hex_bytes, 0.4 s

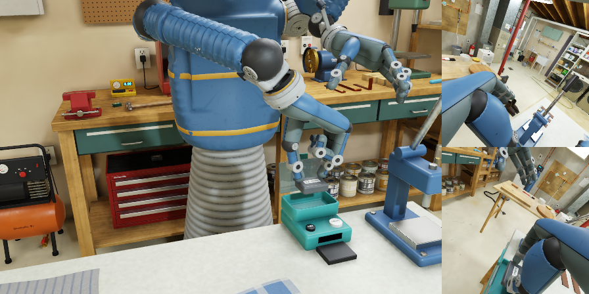R 207 391 833, -1 100 2, 96 0 27, 19, tips 26 43 198, 28 105 200, 11 72 101, -18 69 90. L 394 230 1037, -23 58 -78, -96 -1 27, 154, tips 26 17 196, 37 -167 199, 7 -168 200, -22 -169 194. Camera 537, -1 36 93, 100 3 0

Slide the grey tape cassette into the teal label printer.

80B7F09D07F27F27DBF8D8008008008008008008008008008008008008018028027FF800801000800800800800800800800800800800800800
